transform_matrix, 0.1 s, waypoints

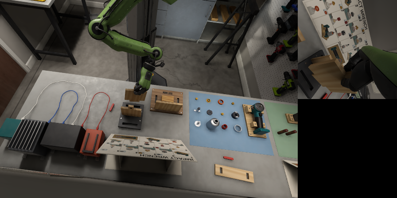R 270 -494 200, -36 -44 -82, 71 -71 7, 7, tips 16 34 124, 24 56 126, 6 55 125, -10 38 61. Base. Camera 560 -828 940, -25 40 -88, 77 63 7
matrix: 0.608 0.706 -0.364 0.270 0.553 -0.705 -0.444 -0.494 -0.570 0.069 -0.819 0.200; gripper: 0.007; thumb: 0.016 0.034 0.124; index: 0.024 0.056 0.126; middle: 0.006 0.055 0.125; ring: -0.010 0.038 0.061
base: 0.000 0.000 0.000

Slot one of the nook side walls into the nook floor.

matrix: 0.408 0.872 -0.269 0.288 0.693 -0.488 -0.531 -0.458 -0.595 0.031 -0.803 0.230; gripper: 0.000; thumb: 0.017 0.051 0.118; index: 0.022 0.048 0.123; middle: 0.005 0.048 0.121
